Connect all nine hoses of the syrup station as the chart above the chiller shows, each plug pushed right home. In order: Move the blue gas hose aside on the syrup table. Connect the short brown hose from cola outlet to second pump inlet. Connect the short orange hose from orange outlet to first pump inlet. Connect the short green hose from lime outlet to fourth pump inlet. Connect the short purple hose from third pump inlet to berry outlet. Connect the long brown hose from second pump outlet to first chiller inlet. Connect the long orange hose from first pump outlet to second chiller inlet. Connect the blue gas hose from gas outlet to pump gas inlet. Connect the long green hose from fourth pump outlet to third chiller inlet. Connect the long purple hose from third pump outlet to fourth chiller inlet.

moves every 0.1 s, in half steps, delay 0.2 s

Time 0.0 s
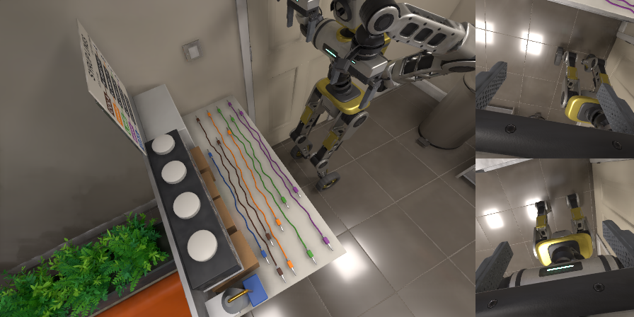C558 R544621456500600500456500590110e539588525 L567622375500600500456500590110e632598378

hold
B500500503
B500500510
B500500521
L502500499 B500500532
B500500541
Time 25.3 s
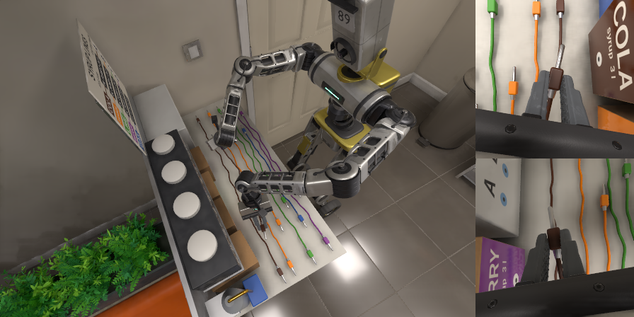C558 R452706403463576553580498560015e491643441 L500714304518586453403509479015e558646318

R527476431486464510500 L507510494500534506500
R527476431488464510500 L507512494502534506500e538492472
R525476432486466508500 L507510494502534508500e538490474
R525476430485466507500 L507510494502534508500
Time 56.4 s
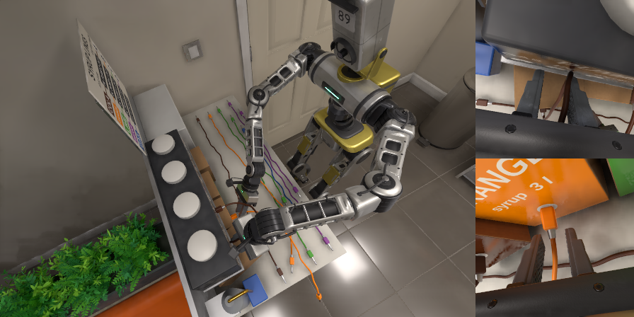C558 R475731323462574444460542581027e502663420 L478683284452588494457483589027e573640306

R501496504
hold
R500500500
hold
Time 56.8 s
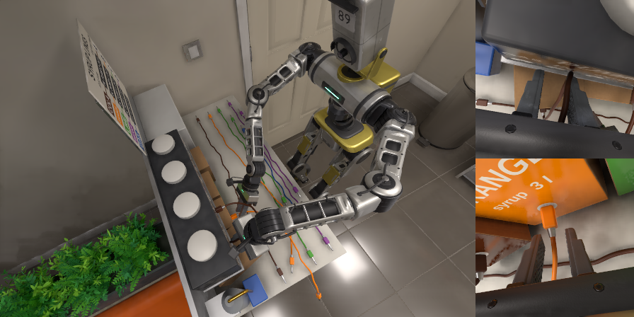C558 R476730323462574444460542582027e502662421 L478683284452588494457483589027e573640306

hold
R501498502 L497496497
R511480516 L507498502
R520460532 L520500511497498503500
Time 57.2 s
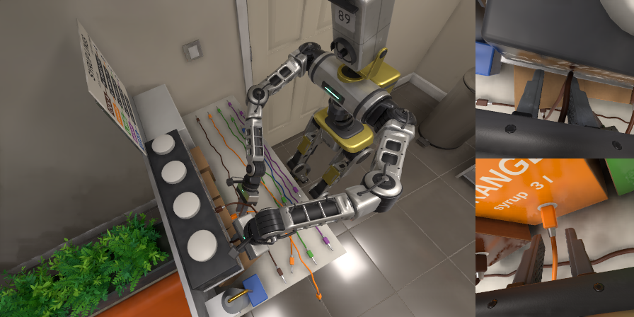C558 R476730323462574444460541582027e501662421 L478683284452588494457483589027e574640306

R523450543 L526500517496498501500
R526448551502500501500 L526500517496498501500
R524452558507500502500e479438542 L525500515496498501500
R520456561511500503500e484444538 L527498515497498503500
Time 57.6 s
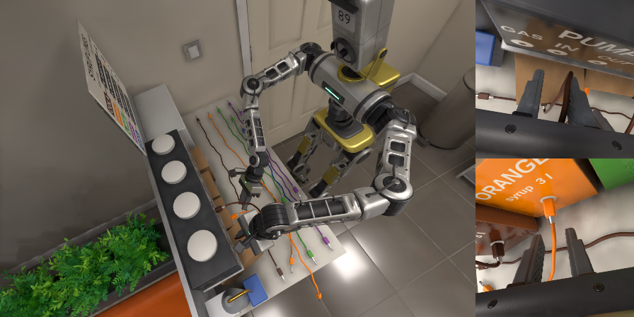C558 R480722330462574444459541582027e497655426 L482685287453588492457485589027e578639303

R517460564514500504500e488450537 L528496517497498503500
R517462564514500504500e491452538 L529502519496498501500
R516464566514500504500e494450537 L531506520498498499500
R516464566514500504500 L533510519497498497500
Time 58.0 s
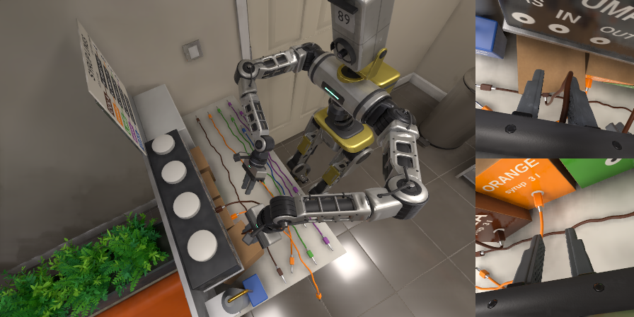C558 R485711345460577450458533585027e492641437 L488685291453587489457488589027e586638300

R516464566514500506500 L534514521497500497500
R515464564514500506500 L534518523497500497504
R512470555512500505500 L532522524497500497500e525496494
R511476545509500503500 L530524524497500497505
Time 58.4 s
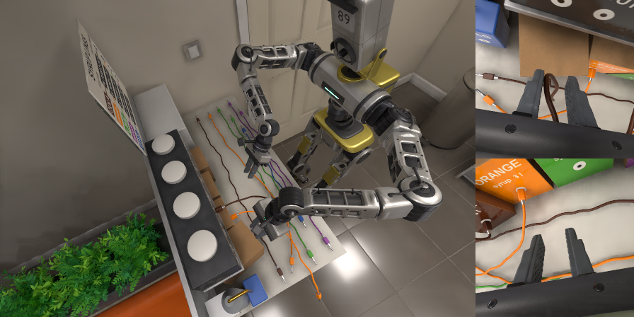C558 R488703359456579458456522587027e492631446 L495687296454588487457491590031e592637298

R506486525 L528528525497500497500
L529534527495500497505
R500502500502500499500 L527538527495500497500
L525536526497500497505
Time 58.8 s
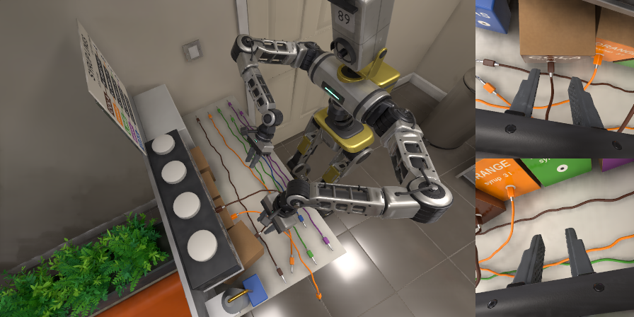C558 R490700365455580461456518588027e492627449 L501693301455588484456494590041e597638297

R500500500 L526536525497500497500
L526536525495500497504
L525534526
L521530523498500499500e504502499
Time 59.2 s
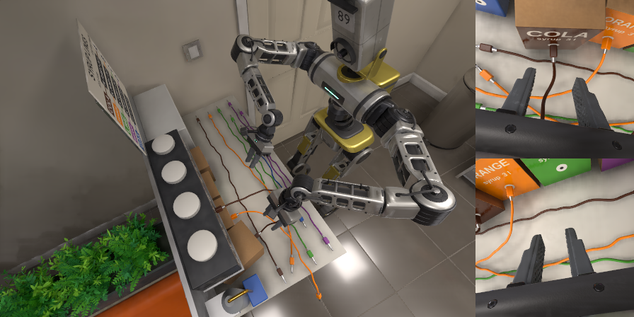C558 R490700365455581461456518588027e492627449 L506700306457588482456497590050e598639297

L515518514498500499500
hold
L500500500
hold
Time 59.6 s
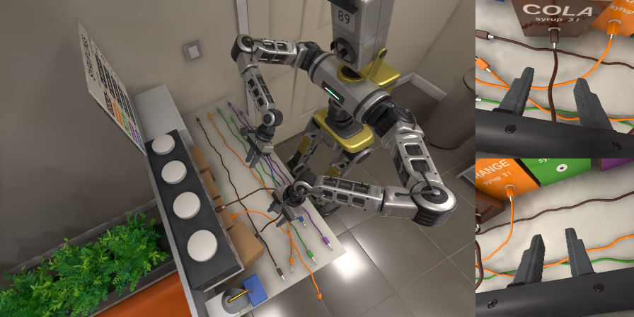C558 R490700365455581461456518588027e492627449 L510705310458588480456500590050e599640296

hold
hold
hold
hold
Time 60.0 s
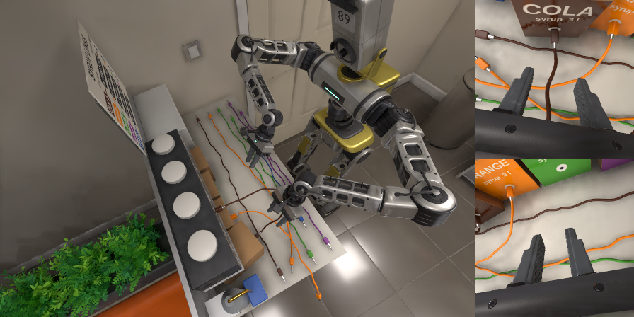C558 R490700365455581461456518588027e492627449 L510705310458588480456500590050e599640296

hold
hold
hold
L499508482506496507488
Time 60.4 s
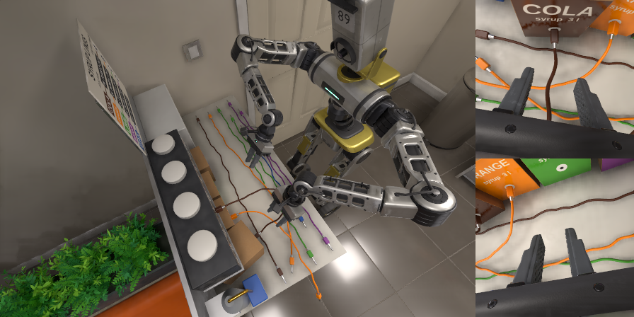C558 R490700365455581461456518588027e492627449 L510705310458588480456500590050e599640296

L495516462512490513470
L493522448518484520500
L489526443520482523490
L483532451519484521500
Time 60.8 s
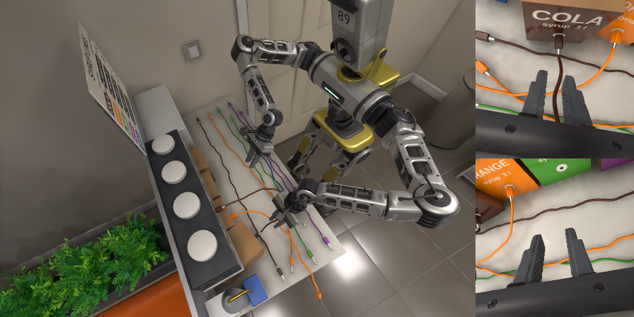C558 R490700365455581461456518588027e492627449 L509707303451586484451488586020e604644295

L478536463514488519500
L472540477510492514500
L471542486507494510491
L468540491505494509500
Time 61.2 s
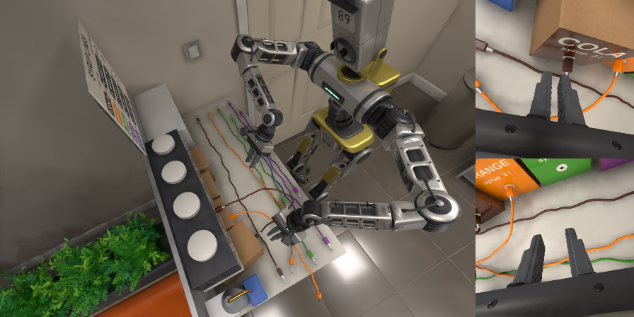C558 R490700365455581461456518588027e492627449 L504715295442580488446472579009e605650294

L470536492504496507500e470514503
Re501498498 L478524488504500505500e476506503
L484512482501504504500
L488504481500506500500
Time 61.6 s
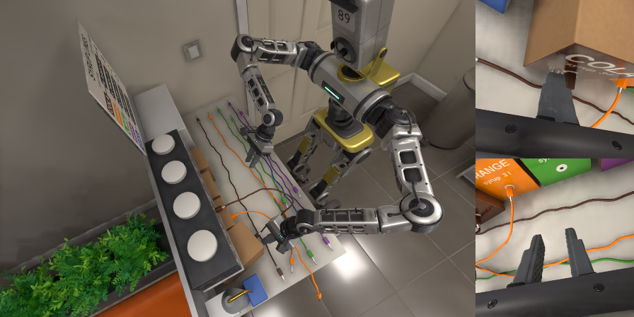C558 R490700365455581461456518588027e492626449 L498723292438577490445466577000e599653295

L488498483500506500500
L482494476499506502500
L479496473
L480498477499504502500
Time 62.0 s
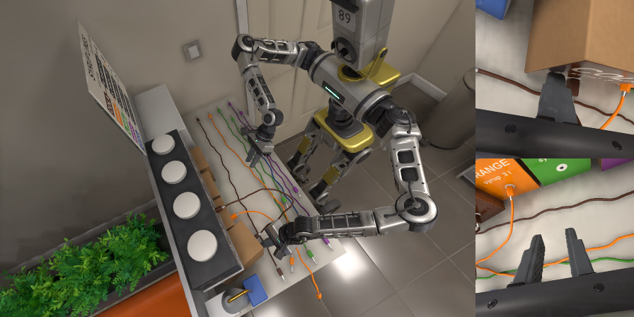C558 R490700365455580461456518588027e493627449 L497723289437578493449466579000e598653295

L483496478499506502500
L482496476499506502500
L480498477499506502500
L480498477499506502500
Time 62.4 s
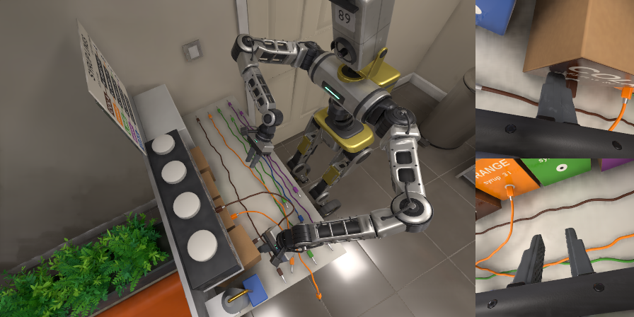C558 R490700365455580461456518588027e493627449 L494723286437578495452466581000e596655296

L480496477498506501500
L481496479498506501500
L482496480499504502500
L485498486
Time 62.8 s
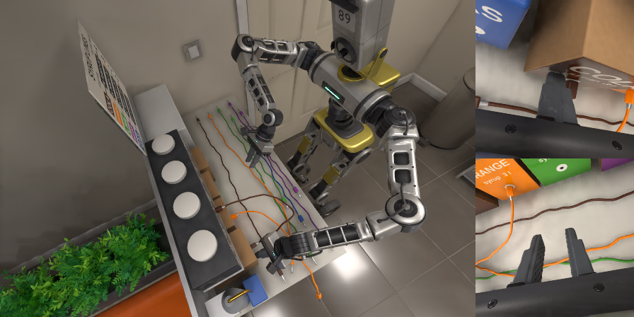C558 R490700365455580461456518588027e493627449 L492723281437578499456466583000e593658296

L489496493
hold
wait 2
L518484503496494499510e523472493
L544470508491486497511e549452489
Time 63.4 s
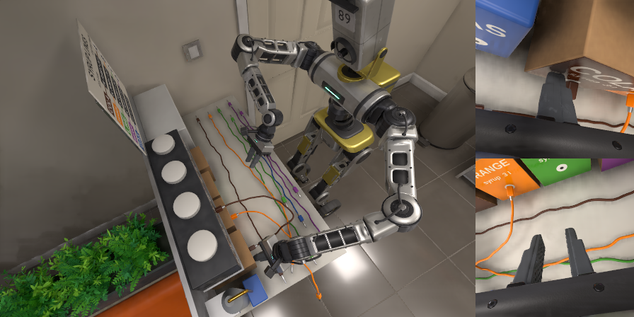C558 R490700365455580461456518588027e493627449 L491724279437578499457466584000e592659297

L568464511489480493500e564452489
L574462509491476490515e558460493
L563470502494470487500e543468497
L550476493498466486504
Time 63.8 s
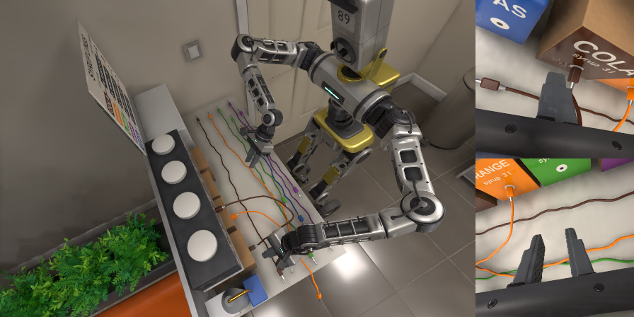C558 R490700365455581461456518588027e493627449 L503716281442580485444474579015e603649295

L543480489499464484500
L541482490501464483504
L539482490501464483500
L539482490502464485504
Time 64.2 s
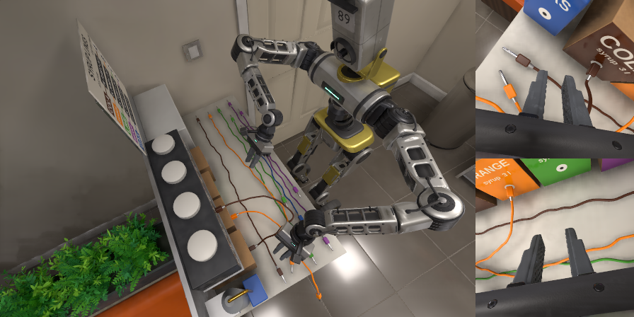C558 R490700365455581461456518588027e493627449 L512712280455585472426481564023e606646295

L539480490504464484500
L538480488506464486503
L538482488506466486500e495482504
L538484488506466486503e493482504
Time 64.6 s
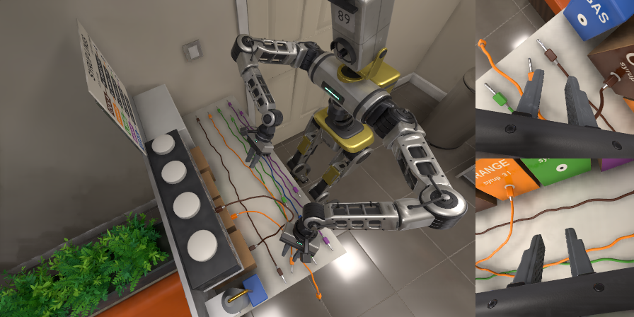C558 R490700365455581461456518588027e493627449 L522707277475590464408490538030e606642295

L536490487509464487500
L536496487510464491500
L537506483512464492500
L536514481513464494503
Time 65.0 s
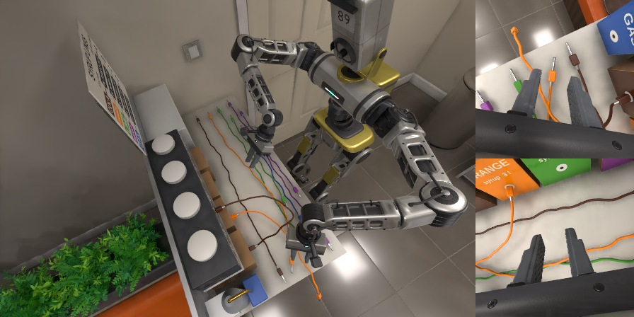C558 R490700365455581461456518588027e493627449 L530705275493594466401497512033e604640296

L534524479513464496500
L533532478515464500500
L532538476515466502500
L530540474514466504500
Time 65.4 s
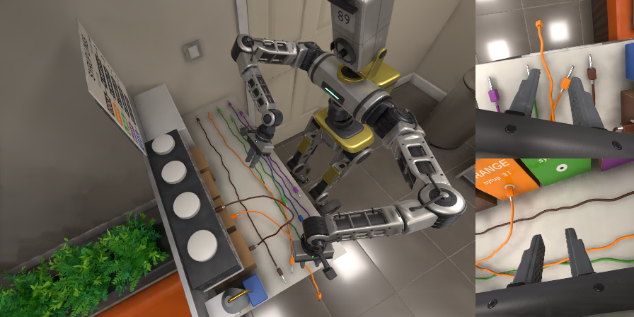C558 R490700365455581461456518588027e493627449 L536709271503596474401500488036e605642295

L530540474512464505500e508512498
L532540474514464504503
L532540474514466506500
L530540476512466507500
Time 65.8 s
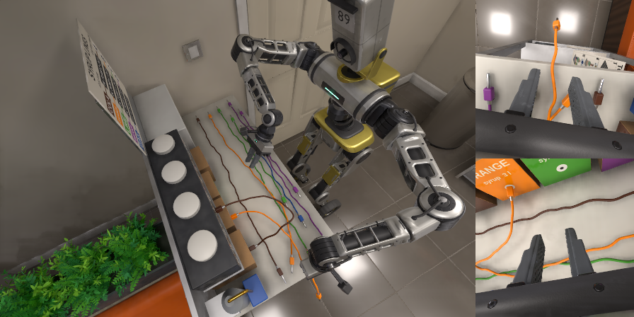C558 R490700365455581461456518588027e493627449 L544718264506599487409500459039e607646295

L529538477511466507500
L529536477511468507500
L523530480509474508500
L516522485506480507500
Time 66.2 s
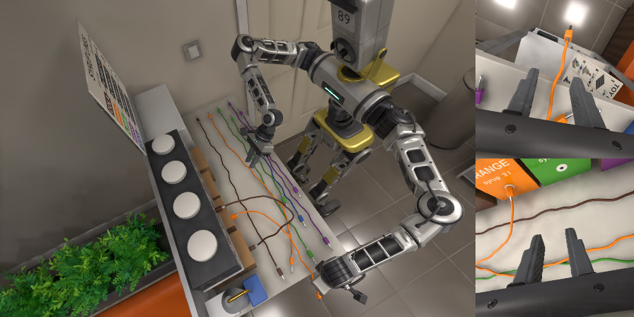C558 R490700365455581461456518588027e493627449 L550727259503600497422501438039e609650294

L508512493
hold
L500500500500500500500
hold
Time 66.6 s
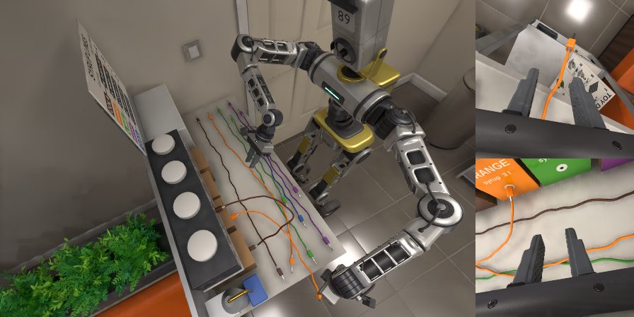C558 R490700365455581461456518588027e493627449 L553730257500600500428500431039e611652294

hold
L505526490500500508500
L510552478499500519497
L514568469501498525500
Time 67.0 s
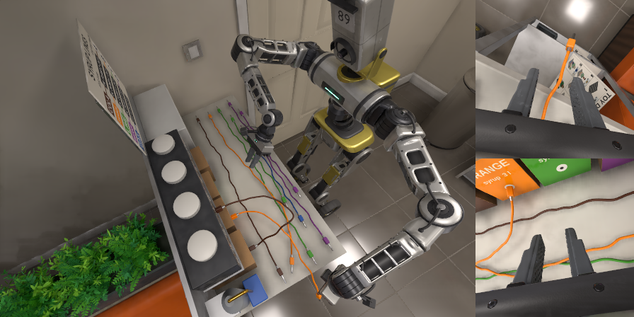C558 R490700365455581461456518588027e493627449 L553732256498600501428499431039e611653294

L512568469502500527500
L510566472499500525500
L508562477498500521500
L501558483499502519500
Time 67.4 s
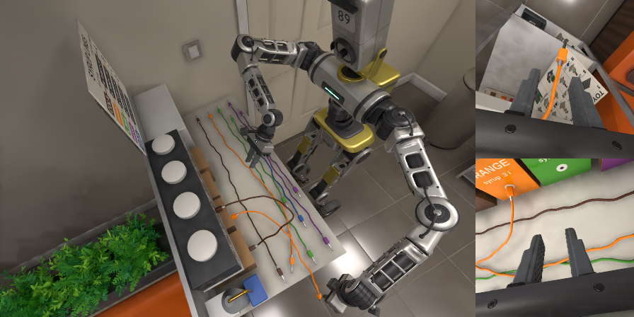C558 R490700365455581461456518588027e493627449 L556746250479598501430486430036e614661294

L495556489501502516500
L496552493500502515500e481536506
L494546495500502513500e479532506
L497526497
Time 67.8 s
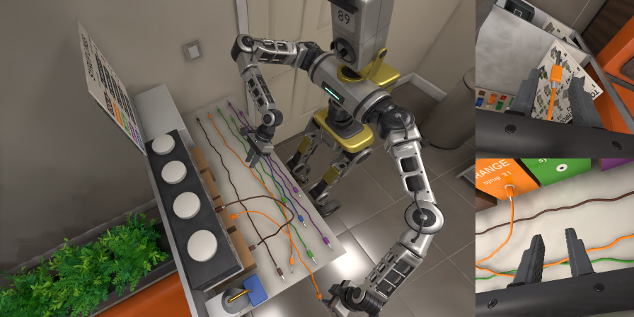C558 R490700365455581461456518588027e493627449 L555759247467594502431478431036e611669295

L498508501501500502500
hold
hold
L489508505505500503497
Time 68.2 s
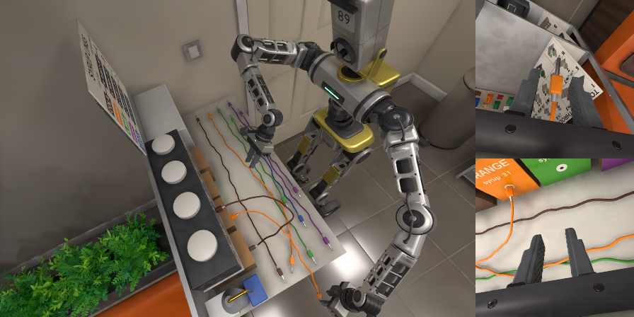C558 R490700365455581461456518588027e493627449 L555762247464593502431475431036e609672296

L480516508507498504494
L474520512507498504500
L478518511507498504500
L485510507
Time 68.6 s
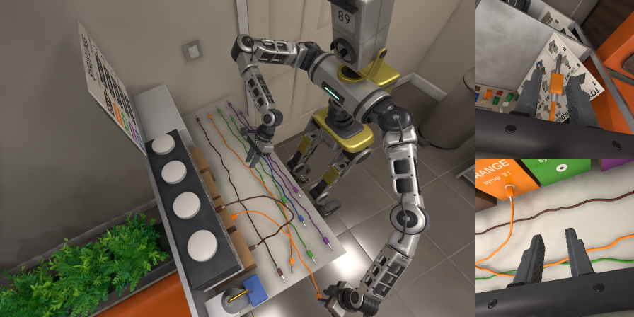C558 R490700365455581461456518588027e493627449 L551765249462592506433477430030e605676297

L494504502502500501500
L500500500
hold
hold
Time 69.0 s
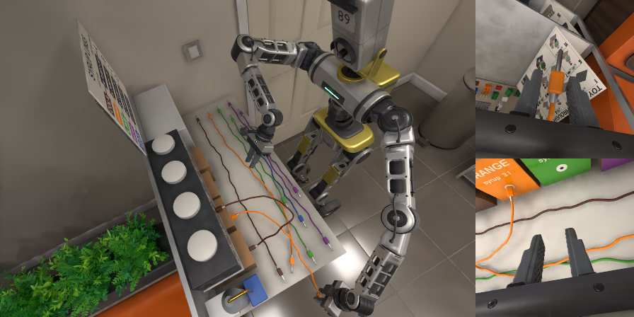C558 R490700365455581461456518588027e493627449 L549766250461592508433478429030e602678298

hold
hold
L500500500500500500470
hold
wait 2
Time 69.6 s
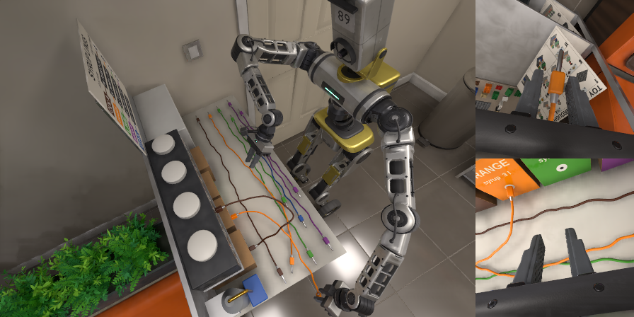C558 R490700365455581461456518588027e493627449 L550766250461592508433478429016e602678298

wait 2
L507472494498502494500
L512442490495504489500
L514422492492504486500
L512416498491506484500
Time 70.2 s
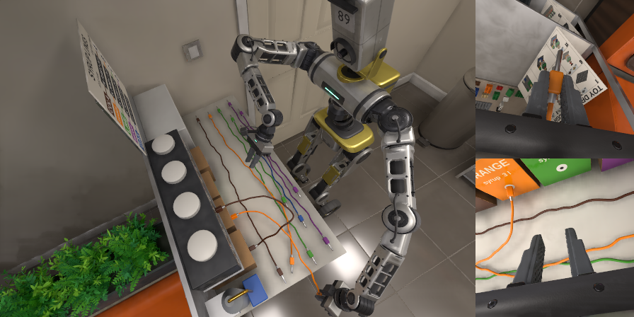C558 R490700365455581461456518588027e493627449 L550762249463593507432479430015e605672296

L507410504489506478500
L503408510486508475500
L500406513484508474500
L500404513481510472500
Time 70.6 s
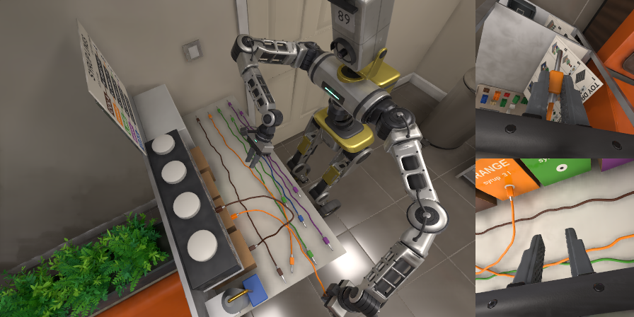C558 R490700365455581461456518588027e493627449 L552744249477597501426483435015e613658294

L496406516479514473500
L491408519480516475500
L486418523481520479500e490466501
L480428525482526480500e489464503
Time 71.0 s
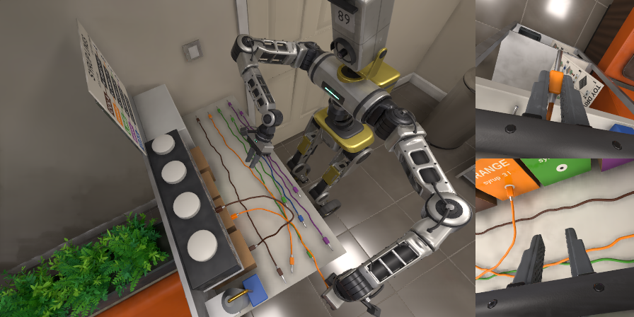C558 R490700365455581461456518588027e493627449 L552725251493599489419488442015e615652294

L476438526480530483500
L475446526481532487500
L475450526482532489500
L475450526483530491500
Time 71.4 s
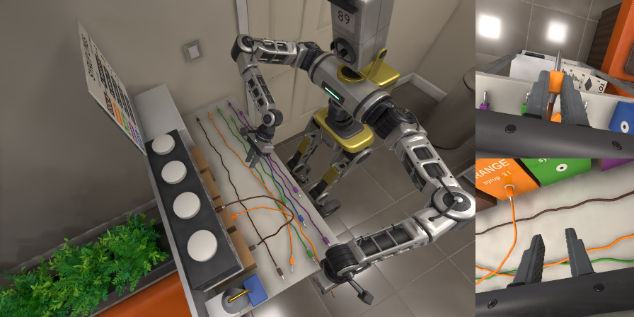C558 R490700365455581461456518588027e493627449 L548708257504596472408493462015e613644295

L473448527483530493500
L473450527481532493500
L473452527481532493500
L471454528482532495500
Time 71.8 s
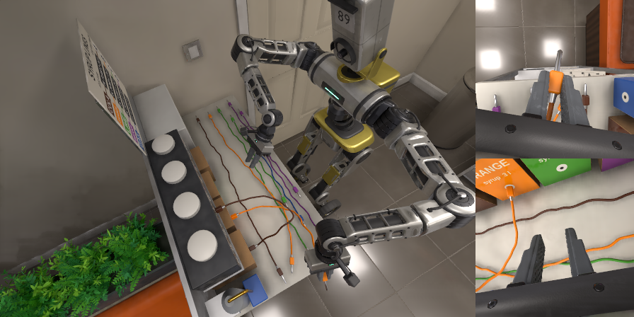C558 R490700365455581461456518588027e493627449 L543698262503592460402496483015e612641295

L469458528482532497500e499480504
L464464527483534499500
L458472527487534500500
L454480528490536501500
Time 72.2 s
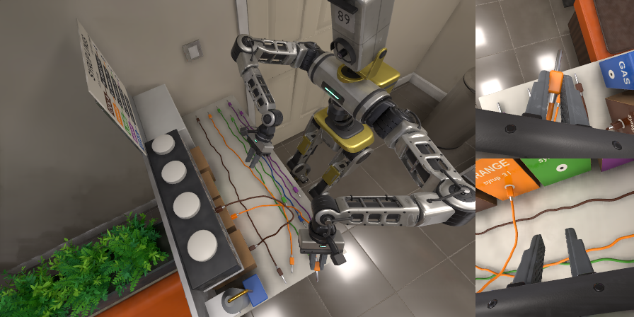C558 R490700365455581461456518588027e493627449 L536688268495585448400499508015e611637296

L450486530490536503500
L448492530493536504500
L446494529493538504500
L446498529495538504500e488494502
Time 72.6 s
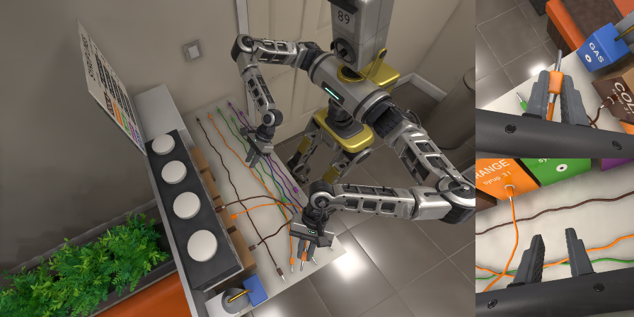C558 R490700365455581461456518588027e493627449 L527683275480580443406500534015e609636296

L446498529495538504500
L444496529495538504500
L444498529495536506500
L444496529495536506500
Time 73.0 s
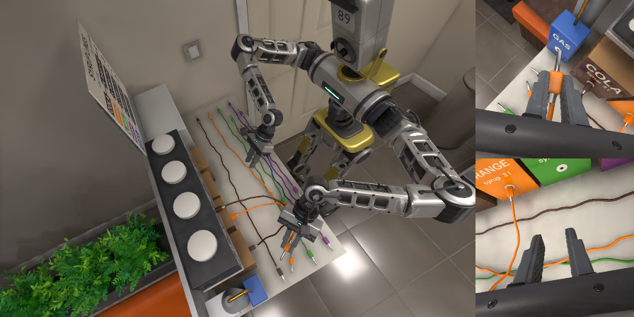C558 R490700365455581461456518588027e493627449 L513682282460576449421500562015e606635297

L444498529495538506500
L444498527497536505500
L442504515497530505500e470500505
L439510504499524504500e464498507
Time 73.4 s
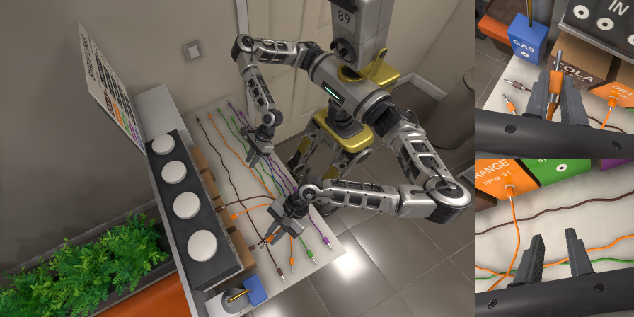C558 R490700365455581461456518588027e493627449 L501682288445573460441500581015e602636297

L444514494499516502500
L455514490500510500500
L475508493
hold
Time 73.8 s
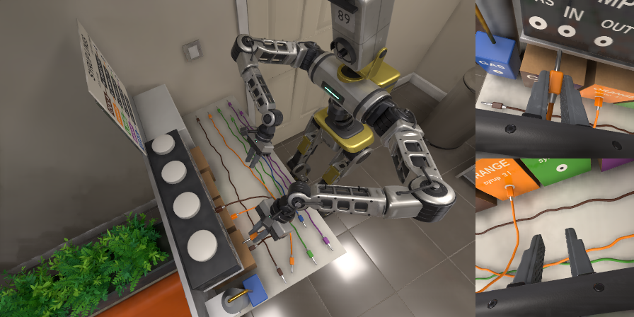C558 R490700365455581461456518588027e493627449 L489684289437571468455500589015e593636298

hold
hold
hold
hold
